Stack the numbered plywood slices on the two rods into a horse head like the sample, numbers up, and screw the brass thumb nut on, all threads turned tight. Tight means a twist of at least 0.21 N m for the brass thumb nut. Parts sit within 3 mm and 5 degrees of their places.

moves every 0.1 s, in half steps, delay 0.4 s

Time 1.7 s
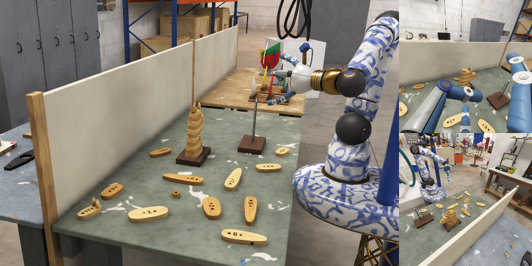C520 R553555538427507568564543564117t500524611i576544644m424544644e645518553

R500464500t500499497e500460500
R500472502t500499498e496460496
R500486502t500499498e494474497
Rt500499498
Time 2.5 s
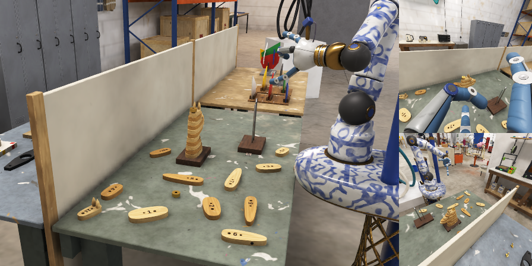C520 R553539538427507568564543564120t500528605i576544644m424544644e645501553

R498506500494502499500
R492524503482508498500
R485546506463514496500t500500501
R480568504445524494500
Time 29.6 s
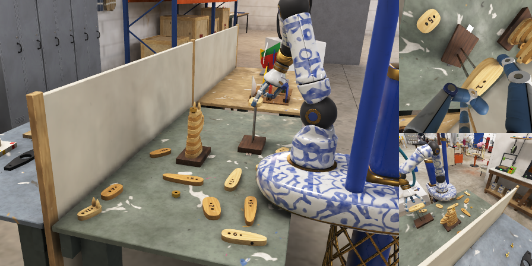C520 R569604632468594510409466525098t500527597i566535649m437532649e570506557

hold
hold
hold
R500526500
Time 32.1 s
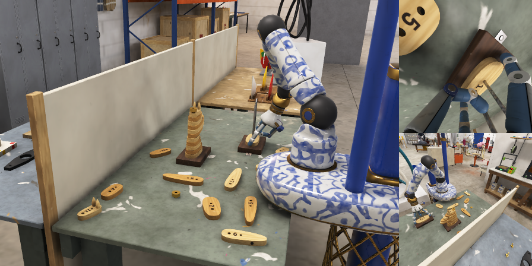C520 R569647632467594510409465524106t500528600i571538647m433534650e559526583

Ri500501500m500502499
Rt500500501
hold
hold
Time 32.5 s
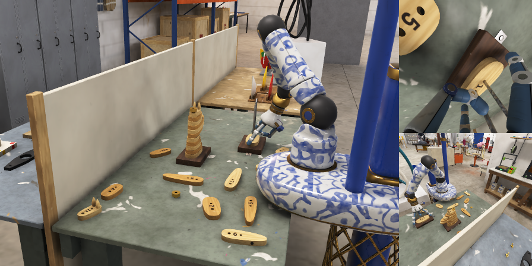C520 R569647632467594510409465524118t500527597i576543644m424542645e559526583

R517482494t500501502
R537462490
R549440486t500501502
R549426486
R533430490t500499498
R515444494
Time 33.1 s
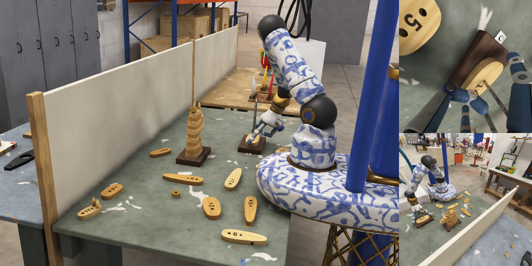C520 R570646632467594510409465524119t500527598i576544644m424544644e560524583

R506470499
Rt500499499
hold
hold
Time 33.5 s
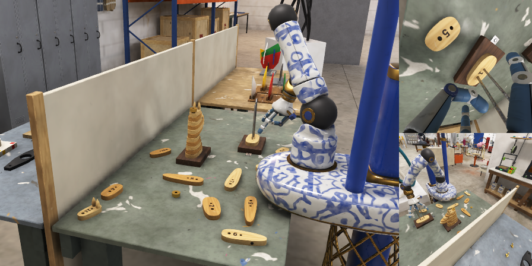C520 R579632629467594511410465524119t500528600i576544644m424544644e567516575

hold
Rt500501501 B495497500
B486491500
Rt500501502 B477485500
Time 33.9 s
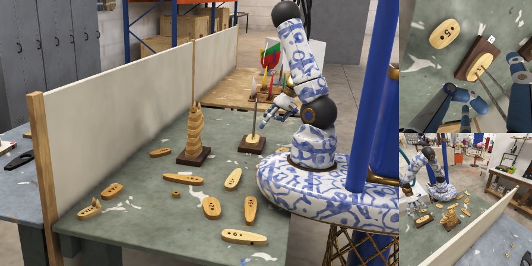C520 R580628629467594510409465524118t500526597i576544644m424544644e568514572

B471481500
Rt500501502 B467479500
B466478500
Rt500499498 B468479500
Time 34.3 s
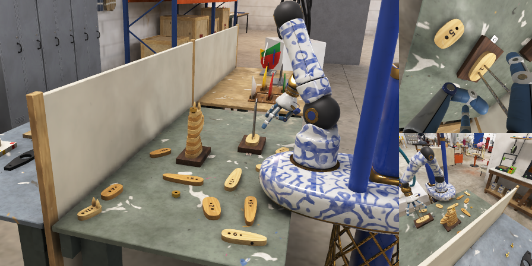C520 R583628630467594510409466524119t500527598i576544644m424544644e571514573

B473482500
B480487500
Rt500500499 B489493500
hold
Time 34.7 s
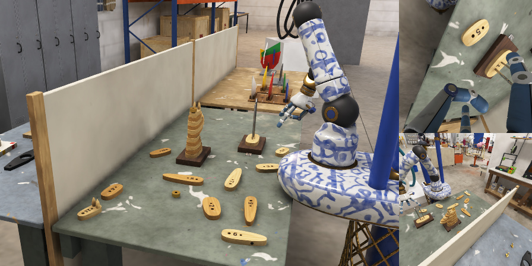C520 R601628635467594510409465524119t500528600i576544644m424544644e587514578

hold
hold
Rt500500501
hold
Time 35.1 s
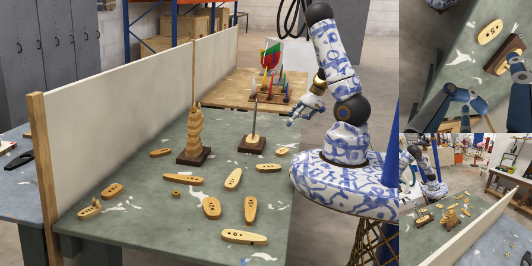C520 R610628638467594510409465524119t500527597i576544644m424544644e597514581

Rt500500502
hold
Rt500501502
Rt500501501
Rt500500498
R488490497t500499497
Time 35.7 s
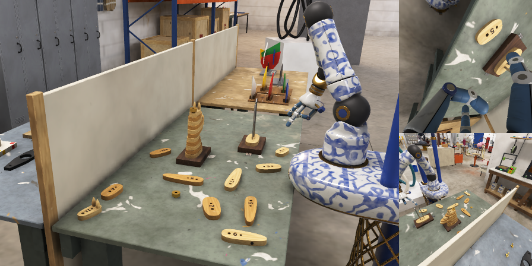C520 R609628638467594510409465524119t500527598i576544644m424544644e597514581

R463476494
R440460489500498500500
R424448484500496500500
R416444485500496500500
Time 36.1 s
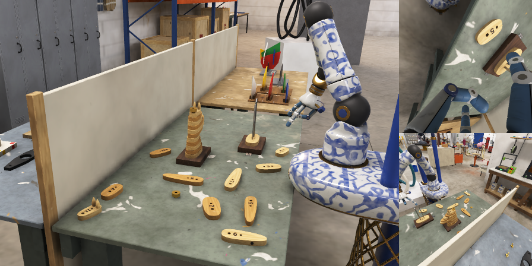C520 R609628638467594510409465524119t500528600i576544644m424544644e597514581

R412442486498496500500
R412442484498494500500t500500501e504484445
R413446482500494500500e505486451
R411448476500494500500t500501502
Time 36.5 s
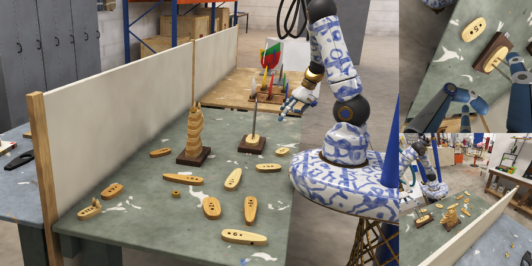C520 R598620635467594510409465523119t500527597i576544644m424544644e597509570

R412454470498494500500
R415464461498494500500t500501502
R416476451500494500500t500500501
R419490441500494500500t500499498
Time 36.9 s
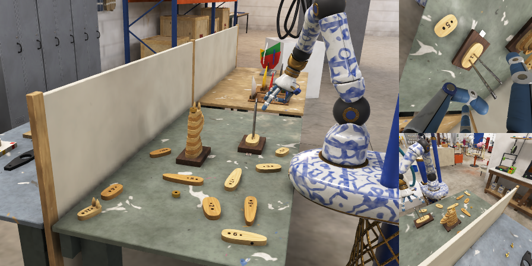C520 R578607632467594509408466520119t500527598i576544644m424544644e598504558

R428504430498494500500
R437516423498492500500
R449526419500492500500t500499499
R454532415500494500500
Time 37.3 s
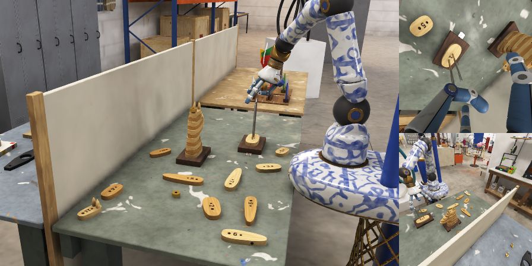C520 R559599623468594507407467516119t500528600i576544644m424544644e602502550

R462534412498494500500
R466534409498492500500
R467532407500492500500t500501501
R471530407500494500500e498500480
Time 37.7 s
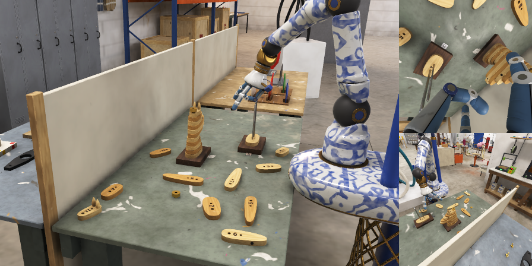C520 R544603607468595505406467511119t500527597i576544644m424544644e604501546

R473528406498494500500t500501502
R475528406498492500500
R477528404498492500500t500501502
R479528402498494498500
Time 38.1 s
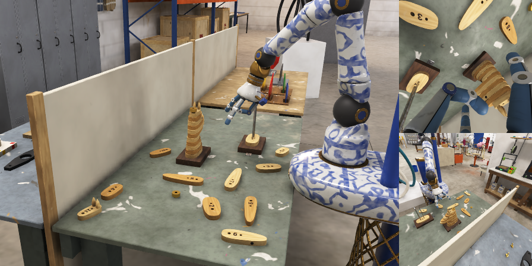C520 R536610587468595504406468506118t500526597i576544644m424544644e606501543

R481526404498494498500t500499498
R481526404498494500500
R483526403500494500500
R483526401500494500500t500500499e478514450
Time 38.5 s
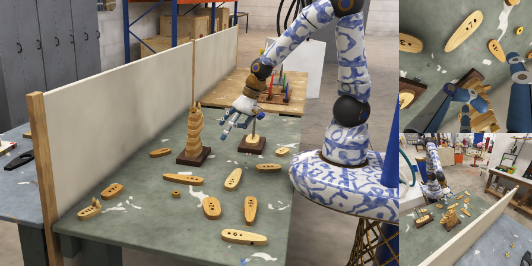C520 R530617566468595502405468502119t500527600i576544644m424544644e603501538

R481526404498494500500
R481528404498494500500
R483530403498494500500
R483534403498496500500t500500501
